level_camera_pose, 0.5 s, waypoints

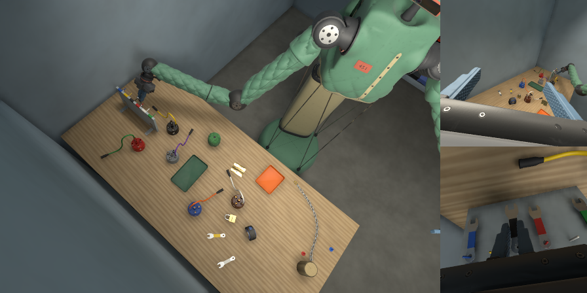R -352 1324 818, -35 83 -43, 77 0 -63, 13. L 783 843 0, -100 7 2, 3 6 100, 110. Camera 2239, 7 93 37, 100 -8 0
R412831454465583457577500437013 L696711250400507502503506600110

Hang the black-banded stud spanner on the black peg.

R409832451465583457577500437000
